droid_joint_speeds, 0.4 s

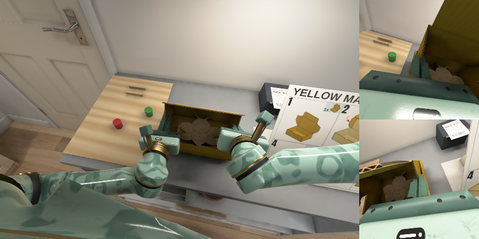R joints 82 22 -111 126 47 -112 146, 447 -40 137, 80 11 -59, 11 -99 -4, 2. L joints 10 34 -59 126 -29 -94 111, 423 175 116, 96 19 -20, 20 -98 4, 2. Torso joints 342. Base. Head 20 54. Camera 133 25 568, 55 20 -81, 34 -94 0

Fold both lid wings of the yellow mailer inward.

[-0.01, 0.00, 0.00, 0.00, 0.00, -0.01, 0.01, 0.84, 0.00, 0.00, 0.00, 0.00, 0.00, 0.00, 0.00, 1.00, 0.000, 0.000, 0.000, 0.000, 0.00, 0.00]
